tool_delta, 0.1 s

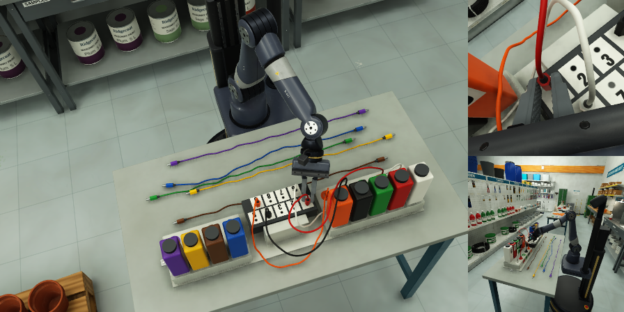R 101 1318 692, -12 71 -70, -99 -2 16, 15. Base. Camera 1443, -8 83 54, 100 10 0

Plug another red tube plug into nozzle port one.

R491501508500500500485
